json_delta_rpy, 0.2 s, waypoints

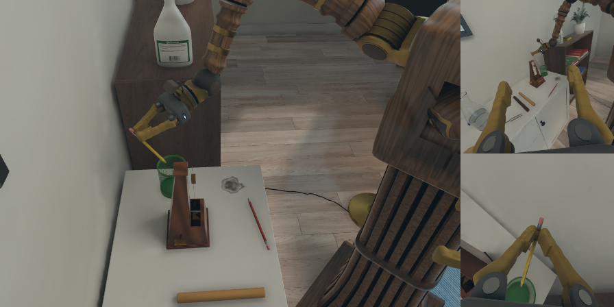R 503 -612 249, 93 -20 -32, -21 -98 0, 5. L 416 41 371, 4 -100 -5, -100 -4 4, 100. Camera 897 -5 837, -56 -46 -68, -65 76 2

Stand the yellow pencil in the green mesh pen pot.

{"right": {"position": {"x": -14.4, "y": 1.9, "z": -47.2}}, "left": {"position": {"x": -0.4, "y": 0.3, "z": -0.6}, "rotation": {"roll": 0.4, "pitch": -0.1, "yaw": 0.1}}}
